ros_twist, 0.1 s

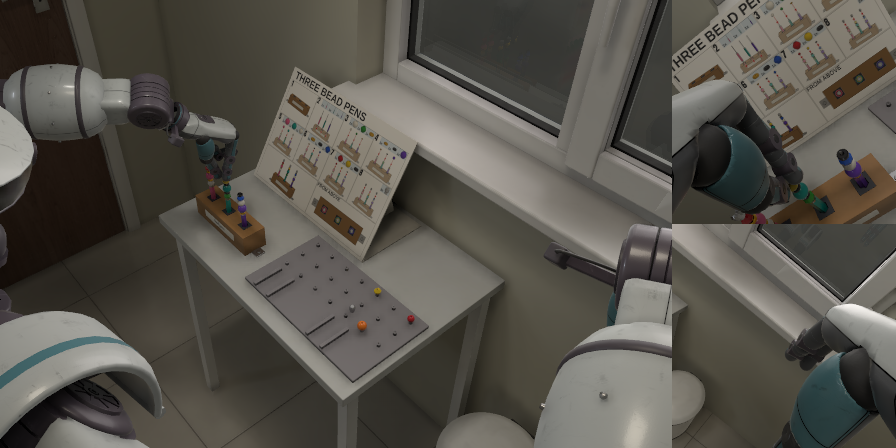R 594 -582 1175, -1 0 -100, 100 0 -1, 119, tips 21 -14 152, 30 130 154, 6 130 155. L 752 324 891, 4 -1 -100, -97 24 -4, 0, tips 13 -51 153, 33 -60 154, 9 -56 87. Base. Camera -16 -640 1823, 57 47 -67, 64 -77 0

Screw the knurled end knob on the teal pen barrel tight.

right_twist: {linear: {x: 0.000, y: 0.000, z: 0.000}, angular: {x: 0.00, y: 0.00, z: 0.00}}
right_gripper: {position: 0.119}
right_thumb: {thumb_x: 0.000, thumb_y: 0.000, thumb_z: 0.000}
right_index: {index_x: 0.000, index_y: 0.000, index_z: 0.000}
right_middle: {middle_x: 0.000, middle_y: 0.000, middle_z: 0.000}
left_twist: {linear: {x: 0.000, y: 0.000, z: 0.000}, angular: {x: 0.00, y: 0.00, z: 0.00}}
left_gripper: {position: 0.000}
left_thumb: {thumb_x: 0.021, thumb_y: 0.027, thumb_z: -0.001}
left_index: {index_x: -0.019, index_y: -0.022, index_z: -0.001}
left_middle: {middle_x: 0.000, middle_y: 0.000, middle_z: 0.000}
cmd_vel: {linear: {x: 0.000, y: 0.000}, angular: {z: 0.00}}
